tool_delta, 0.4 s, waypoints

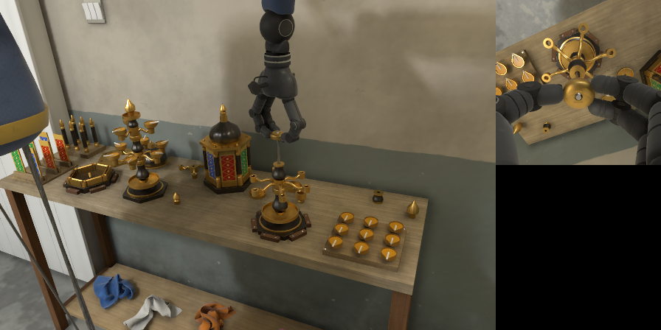R 52 384 934, -2 100 0, -62 -1 79, 28, tips 0 -27 159, 15 23 159, -15 23 160. Camera 643, -3 44 90, 100 6 0

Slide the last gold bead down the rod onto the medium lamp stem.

R499499554501498499486t500505498i500496499m500497499
